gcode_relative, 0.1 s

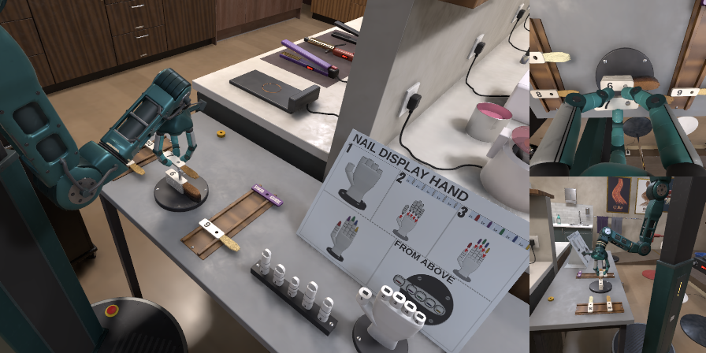R 188 323 116, 0 0 -100, 46 -89 0, 22, tips 0 -15 153, 13 7 154, -24 14 154. Base. Camera 495 -368 701, -8 75 -66, 98 17 8

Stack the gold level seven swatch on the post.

G91 G1 X0.5 Y-1.0 Z-5.1 A-0.6 B0.0 C-0.5 S7.0
